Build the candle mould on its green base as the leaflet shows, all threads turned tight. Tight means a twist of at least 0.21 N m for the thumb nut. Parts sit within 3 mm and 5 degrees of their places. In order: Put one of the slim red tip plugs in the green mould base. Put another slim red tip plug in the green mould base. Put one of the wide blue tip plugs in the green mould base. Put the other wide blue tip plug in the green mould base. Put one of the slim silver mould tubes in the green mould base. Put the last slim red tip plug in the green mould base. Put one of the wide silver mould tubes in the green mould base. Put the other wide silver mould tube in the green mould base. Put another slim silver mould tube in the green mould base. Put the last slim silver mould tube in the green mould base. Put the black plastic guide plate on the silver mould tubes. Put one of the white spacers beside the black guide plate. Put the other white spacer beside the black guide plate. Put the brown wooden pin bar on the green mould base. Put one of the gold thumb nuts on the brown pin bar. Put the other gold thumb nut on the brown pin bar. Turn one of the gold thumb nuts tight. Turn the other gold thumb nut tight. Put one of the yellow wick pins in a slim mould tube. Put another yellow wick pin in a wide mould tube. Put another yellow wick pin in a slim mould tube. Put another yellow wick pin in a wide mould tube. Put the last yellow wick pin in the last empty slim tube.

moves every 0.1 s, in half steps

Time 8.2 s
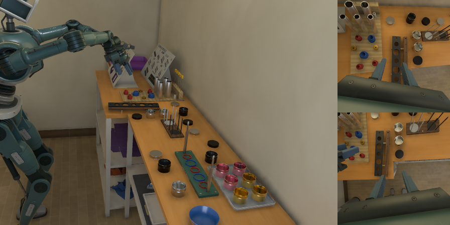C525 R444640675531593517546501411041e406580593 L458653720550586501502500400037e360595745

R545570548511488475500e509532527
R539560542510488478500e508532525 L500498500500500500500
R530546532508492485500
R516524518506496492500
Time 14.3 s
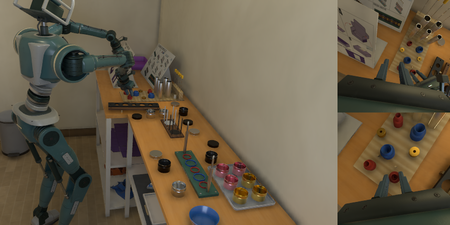C525 R454699744524587543588499452027e456614657 L440653779543586526552500415028e343595751

hold
hold
R500498500500500500473
hold
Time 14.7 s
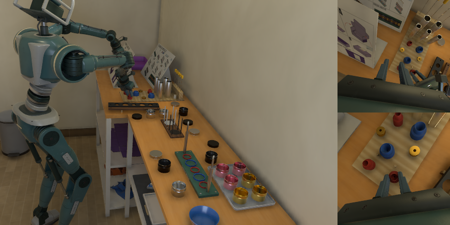C525 R454700744524587543588499452020e455615657 L440653779543586526552500415028e343595751

hold
R500500500
R500496500 L499504498
R502474499 L501522491
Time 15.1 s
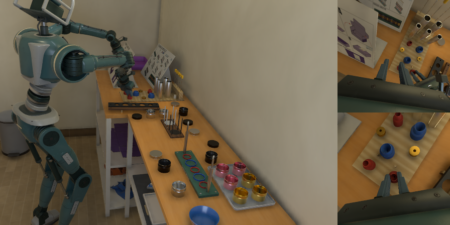C525 R454699744524587543588499452019e456614657 L440653778543586526552500415028e343595751

R508450497 L503546484
R527432491e520448477 L507568477
R547424482500502500500 L507582470
R560426478500504500500 L508586468e518530496
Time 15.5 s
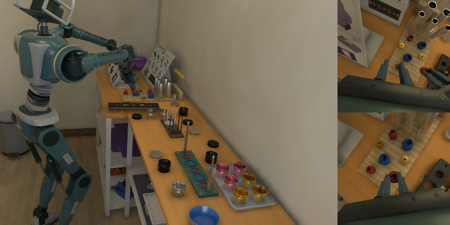C525 R461683741525587543588499452019e460604652 L442669773543586526552500415028e346601751

R566430476501504502500 L508588468e523532494
R567430474500504500500 L508590468e523538492
R565430474500506500500 L506586468e527542491
R566430476 L504572473e523534492
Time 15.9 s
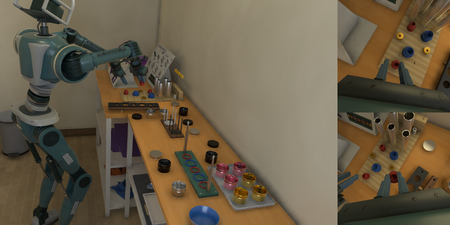C525 R476667736526587543586500449019e466597642 L443689766543587526552500415028e351609749

R566430476500504500500 L504552480
R567430474500504500500 L503528491
R566432476500504500500 L501508497
R554442480500504500500 L500500500
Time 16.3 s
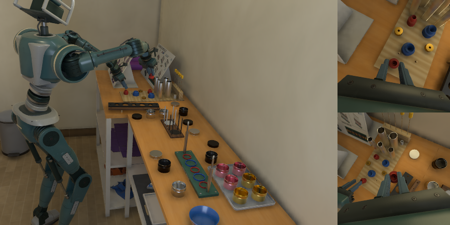C525 R490652730526587542584500446019e469592634 L444694764543586527552500415028e353612748

R541456484
R524476490499502498500
hold
R500500500
